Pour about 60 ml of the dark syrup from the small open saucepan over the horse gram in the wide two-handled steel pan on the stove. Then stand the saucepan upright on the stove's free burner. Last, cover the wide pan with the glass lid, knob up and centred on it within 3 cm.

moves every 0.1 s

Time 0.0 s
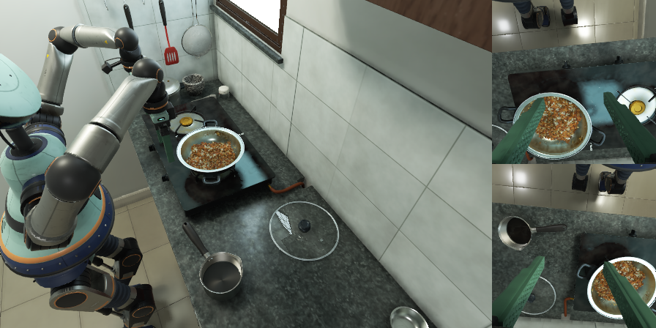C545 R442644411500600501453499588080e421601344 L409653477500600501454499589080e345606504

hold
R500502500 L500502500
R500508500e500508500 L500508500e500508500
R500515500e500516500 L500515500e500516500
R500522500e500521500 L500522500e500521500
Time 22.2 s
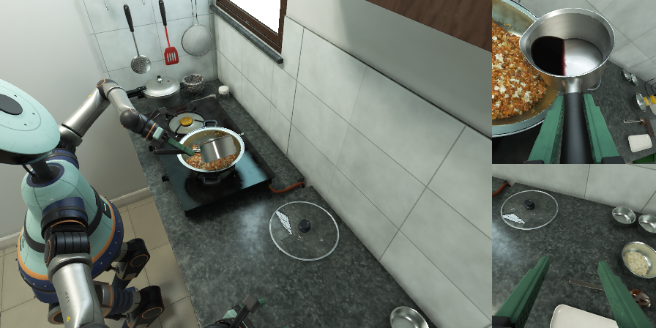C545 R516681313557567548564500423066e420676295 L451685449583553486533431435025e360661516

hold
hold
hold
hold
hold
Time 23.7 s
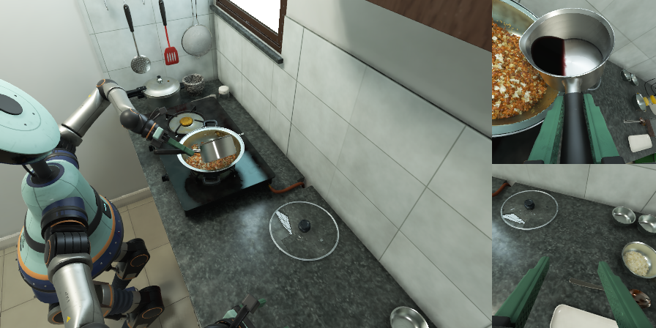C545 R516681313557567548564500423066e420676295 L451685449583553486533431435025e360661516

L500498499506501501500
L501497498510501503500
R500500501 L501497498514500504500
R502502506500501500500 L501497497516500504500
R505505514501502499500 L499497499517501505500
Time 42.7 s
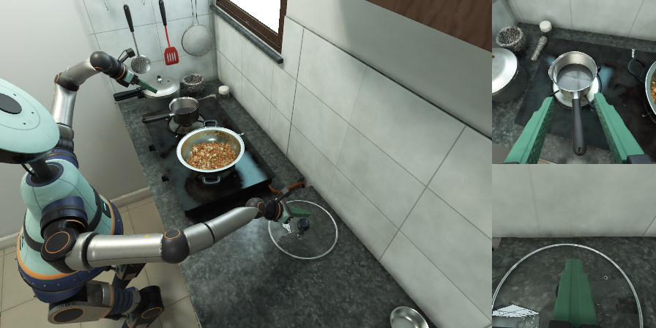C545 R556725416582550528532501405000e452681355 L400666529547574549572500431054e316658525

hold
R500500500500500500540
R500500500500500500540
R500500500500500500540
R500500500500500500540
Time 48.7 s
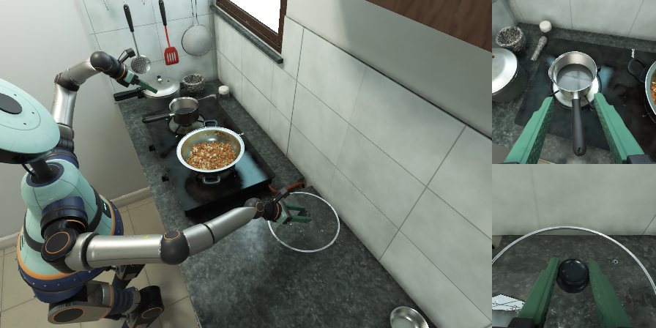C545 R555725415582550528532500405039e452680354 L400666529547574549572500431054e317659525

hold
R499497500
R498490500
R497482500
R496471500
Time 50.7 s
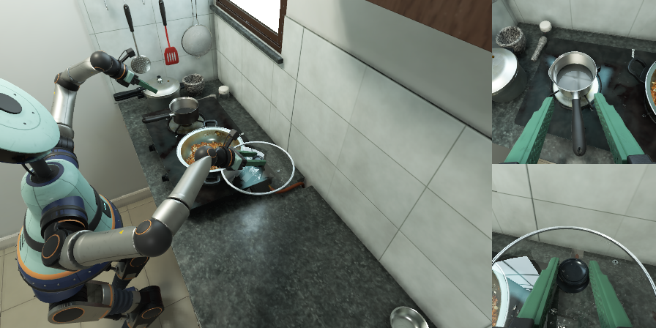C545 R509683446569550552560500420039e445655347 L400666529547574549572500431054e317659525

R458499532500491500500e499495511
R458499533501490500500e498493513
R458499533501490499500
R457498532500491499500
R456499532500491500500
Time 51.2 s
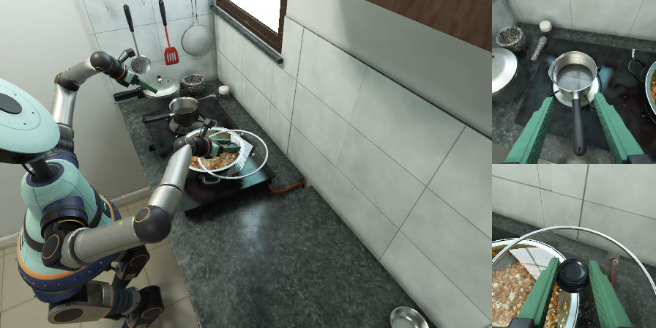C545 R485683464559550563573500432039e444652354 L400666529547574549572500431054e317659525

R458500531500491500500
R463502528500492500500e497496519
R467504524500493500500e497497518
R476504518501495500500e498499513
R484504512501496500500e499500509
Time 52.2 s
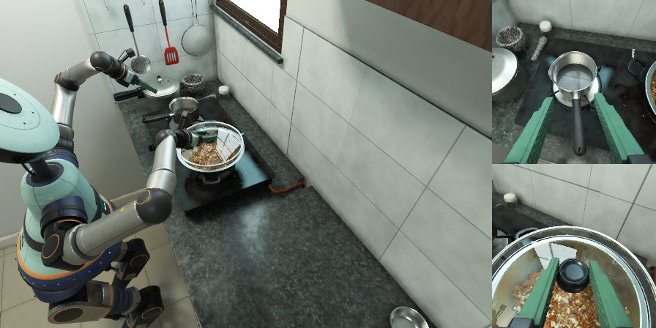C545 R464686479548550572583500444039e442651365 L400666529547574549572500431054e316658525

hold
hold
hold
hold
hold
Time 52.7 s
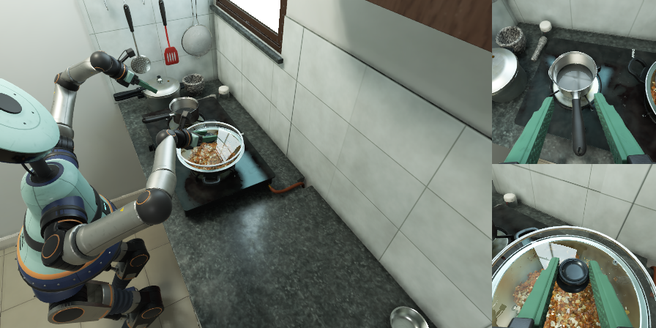C545 R464686479549550572583500444039e442651365 L400666529547574549572500431054e316658525

hold
hold
hold
R500507501
R500516502
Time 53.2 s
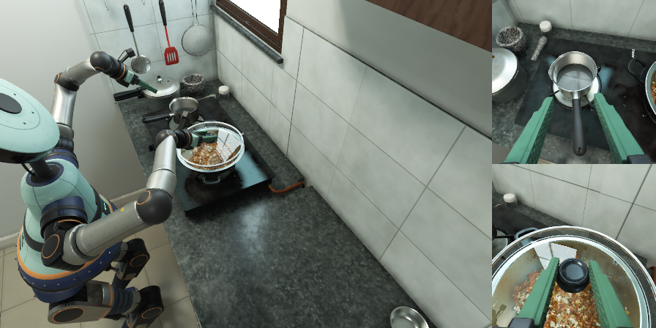C545 R464687480549550572583500444039e443652366 L400666529547574549572500431054e316658525

R499518502
R499515501500500500526
R499508500
hold
hold
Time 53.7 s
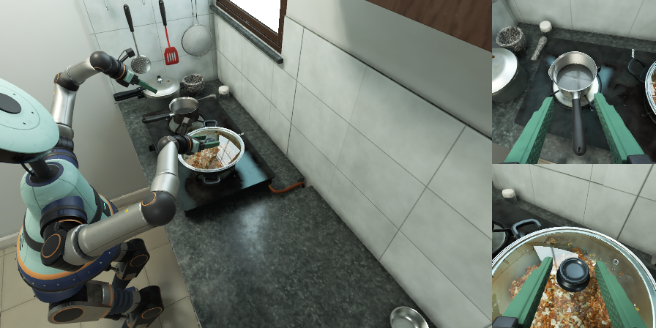C545 R464694480549550572583500444062e444655367 L400666529547574549572500431054e316658525

hold
hold
hold
hold
R497493496
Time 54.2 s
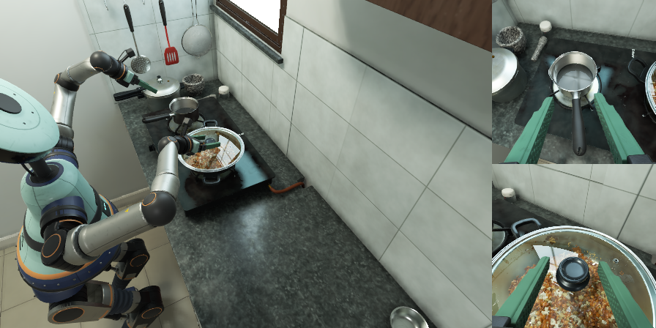C545 R464694480549550572583500444065e444655367 L400666529547574549572500431054e316658525

R494485491
R490476485e493484485
R486470481e491480480
R483466476
R481465473
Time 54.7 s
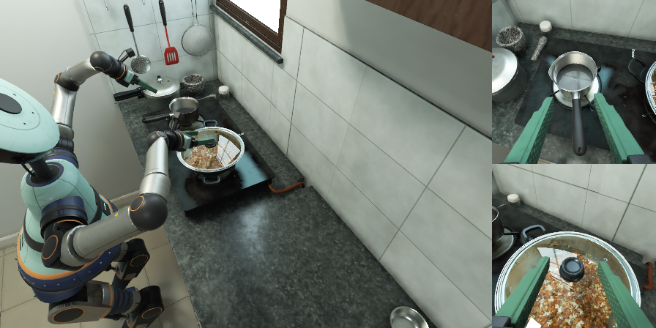C545 R458680471549550572583500444065e441647358 L400666529547574549572500431054e316658525

R481468473
R483472475
R487479481
R491485487
R496493494
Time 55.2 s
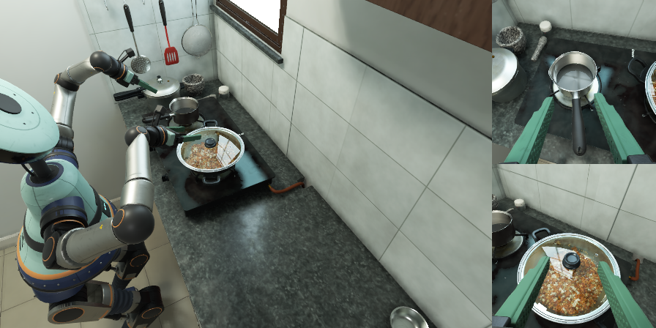C545 R450667459549550572583500444065e437642347 L400666528547574549572500431054e316658525

R499498498
hold
R500500500
hold
hold
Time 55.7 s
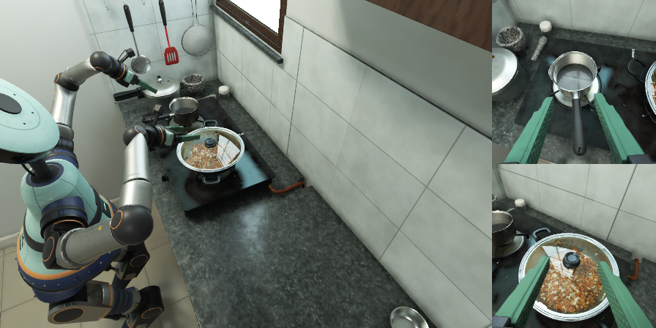C545 R450666459549550572583500444065e437642346 L400666529547574549572500431054e316658525

hold
hold
hold
hold
hold
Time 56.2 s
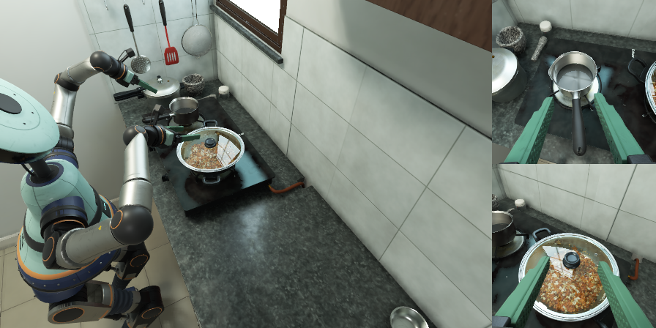C545 R450666459549550572583500444065e437642346 L400666529547574549572500431054e316658525

hold
hold
hold
hold
hold
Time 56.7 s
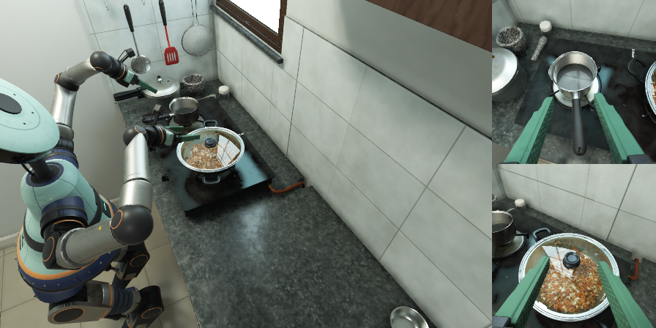C545 R450666459549550572583500444065e437642346 L400666529547574549572500431054e316658525

hold
hold
hold
hold
hold
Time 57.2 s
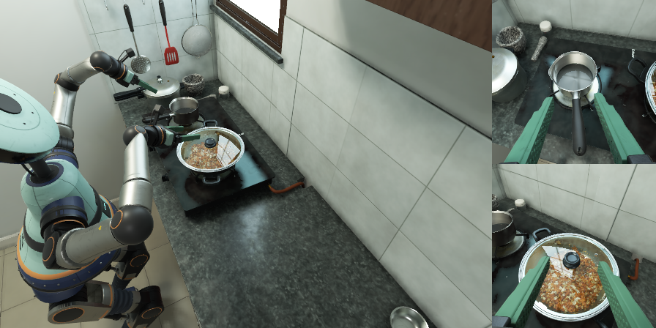C545 R450666459549550572583500444065e437642346 L400666529547574549572500431054e316658525

hold
hold
hold
hold
hold
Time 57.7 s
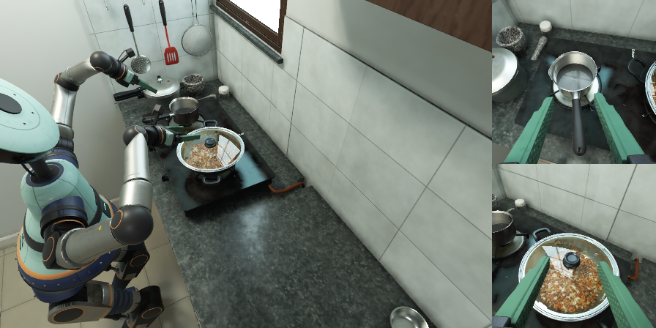C545 R450666459549550572583500444065e437642346 L400666529547574549572500431054e316658525

done
